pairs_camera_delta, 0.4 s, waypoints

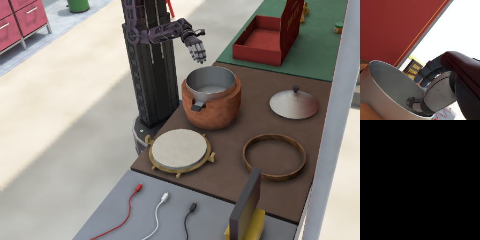R 91 -245 1574, 31 95 -3, 13 -7 -99, 25, tips 12 20 104, 18 58 105, 3 59 105, -10 59 102, -23 61 91. Base. Camera 1015, -9 -77 -63

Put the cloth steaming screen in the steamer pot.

position x=-74 y=-53 z=-130 rotation rx=+3.4 ry=-11.4 rz=-5.8 grip=+1 thumb thumb_x=+0 thumb_y=+0 thumb_z=+0 index index_x=+0 index_y=+0 index_z=+0 middle middle_x=+0 middle_y=+0 middle_z=+0 ring ring_x=+0 ring_y=+0 ring_z=+0 little little_x=+0 little_y=+0 little_z=+0 | base forward=+0 left=+0 turn_left=+0.0
